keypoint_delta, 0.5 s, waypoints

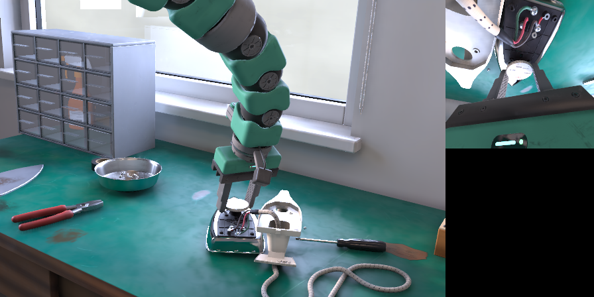R 42 377 882, -14 94 31, -90 1 -43, 48. Camera 434, 1 29 96, 100 -5 0

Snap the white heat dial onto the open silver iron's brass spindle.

R500504500489500496511500506
